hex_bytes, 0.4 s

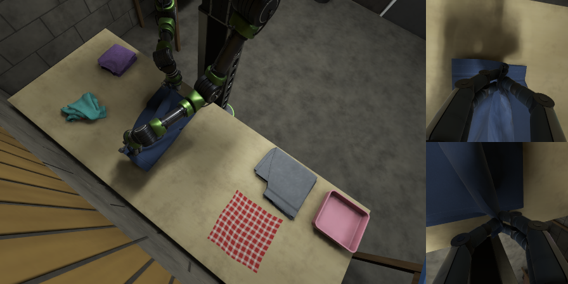R -145 1002 701, -16 96 21, -78 -26 57, 0, tips 0 -3 144, 12 11 146, -12 10 146. L -320 1024 318, -23 95 -22, -81 -6 59, 0, tips 0 15 143, 12 -2 147, -12 -2 146. Base. Camera 1113, 8 93 35, 100 -8 0

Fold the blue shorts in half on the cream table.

80681E836831819803FFF8008008008008008008008008007F881F81A80D7E2800FFF800800800800800800800800800800800800
